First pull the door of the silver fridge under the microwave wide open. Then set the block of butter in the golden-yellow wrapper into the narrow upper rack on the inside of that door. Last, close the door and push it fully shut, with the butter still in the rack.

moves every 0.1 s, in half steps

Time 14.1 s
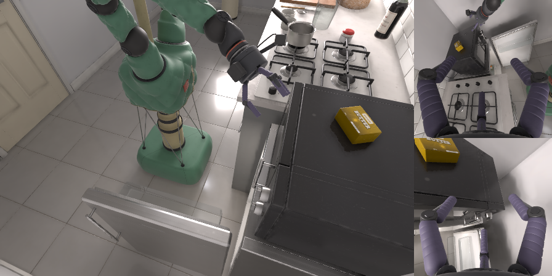C552 R543598354560544433504415448099e431545433 L548559493491541409401500510102e472534581

R662488538480524514500
R660494540482524515500
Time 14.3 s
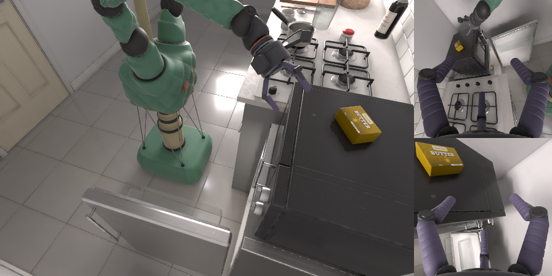C552 R556597357553543427504412452102e444547430 L548559493491541409401500510102e472534581

R650500536484524516500
R641502533486524516500
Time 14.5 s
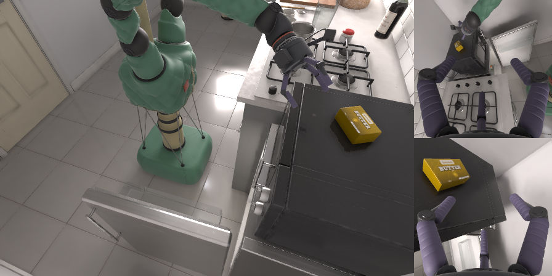C552 R571597360544542421506410456102e458551430 L548559493491541409401500510102e472534581

R629502531487522514500
R615504529489520513500e653590529
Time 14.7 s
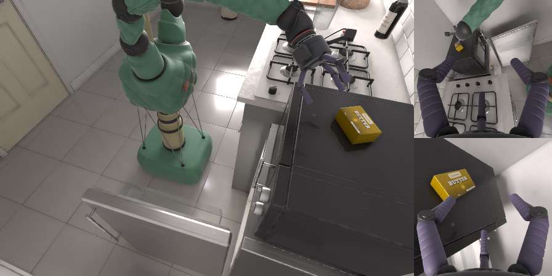C552 R582597363537541417507409458102e471557432 L548559493491541409401500510102e472534582

R605502525490518511500e644606536
R593502523492516512500e634616541
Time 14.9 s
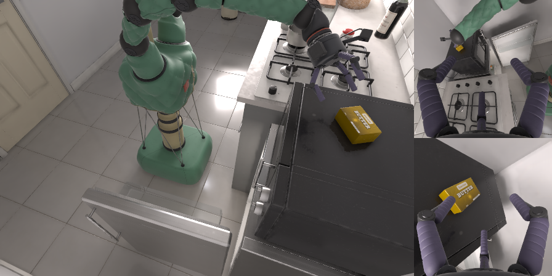C552 R590598365531540414508409460102e483564434 L548559493491541409401500510102e472534582

R578502520492514510500e619614541
R558502516493510508500
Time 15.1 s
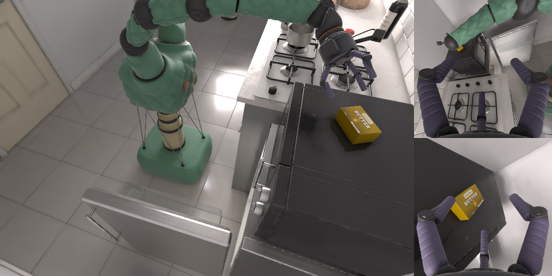C552 R597598366526540412510408461102e493573438 L548559493491541409401500510102e472534582

R535502510
R515498505497502501500
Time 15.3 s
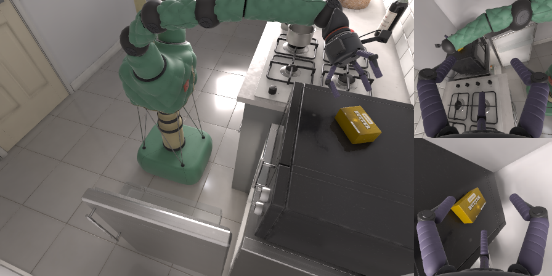C552 R600598367525539411511408462102e499579440 L548559493490541409401500510102e472534582

hold
hold
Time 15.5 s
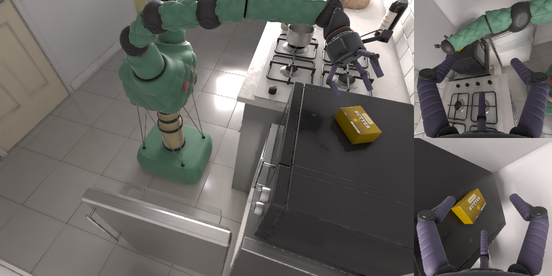C552 R600598367524539411510408462102e500580440 L548559493490541409401500510102e472534582

R496498501
hold
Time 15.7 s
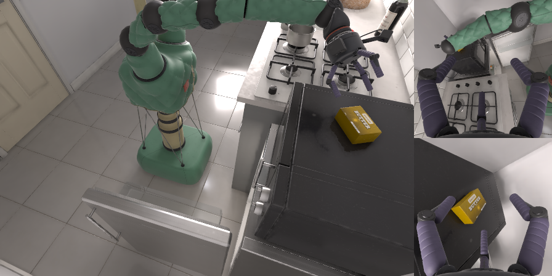C552 R600598367525539411510408462102e500580440 L548559493490541409401500510102e472534582

hold
R496512486
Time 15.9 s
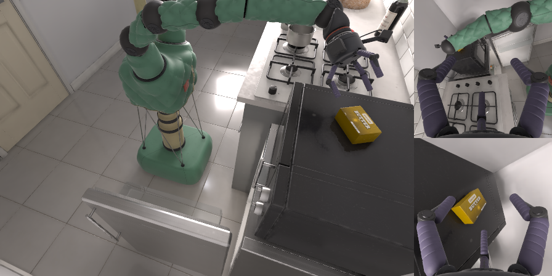C552 R600598367525539411510408462102e500580440 L548559493490541409401500510102e472534582

R496526473500498500500
R496548454500496500500
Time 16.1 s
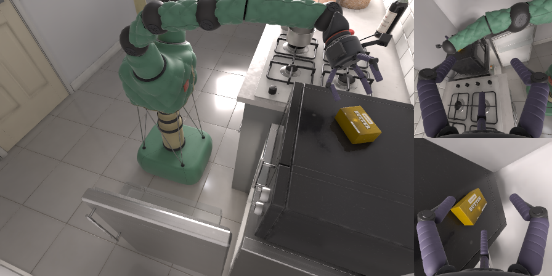C552 R600601365525539411510408462102e500581439 L548559493490541409401500510102e472534582

R500558445
R500558445500496500500
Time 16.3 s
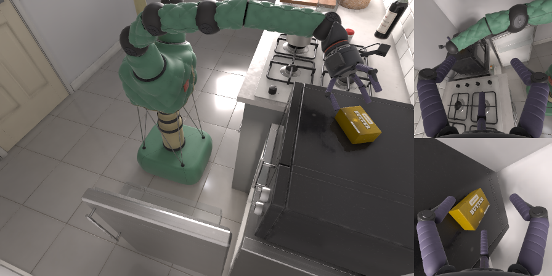C552 R600606360526539412511408463102e500583437 L548559493490541409401500510102e472534582

R500548456
R499528472
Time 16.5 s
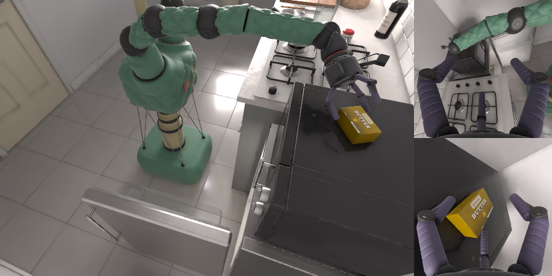C552 R601610356526539412511408463102e500586435 L548559493490541409401500510102e472534582

R498514487
hold
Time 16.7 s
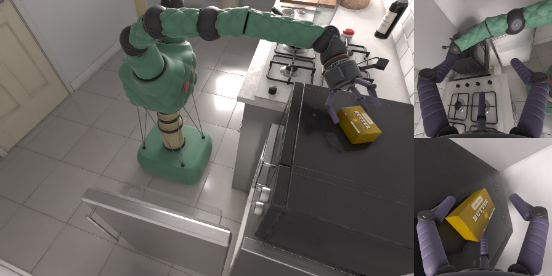C552 R601611355527539412511408463102e500587434 L548559493490541409401500510102e472534582

R496498499500500500460
R496496501500500500460
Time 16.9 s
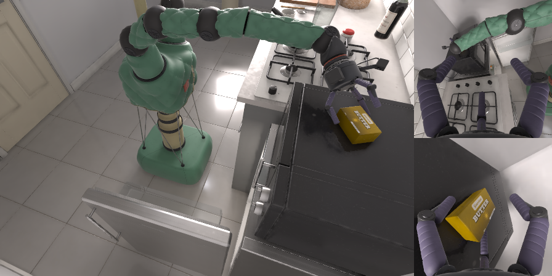C552 R601611355527539412511408463102e500587434 L548559493490541409401500510102e472534582

R496496501500500500460
R496496501500500500460
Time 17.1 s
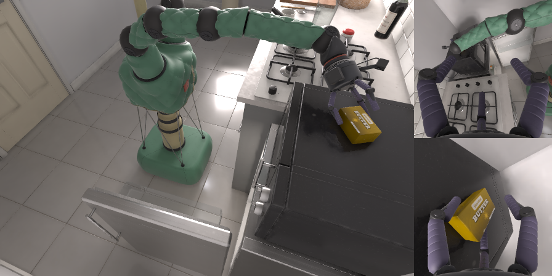C552 R601611355527539412511408463079e500587434 L548559493490541409401500510102e472534582

R496496501500500500460
R497496501500500500460
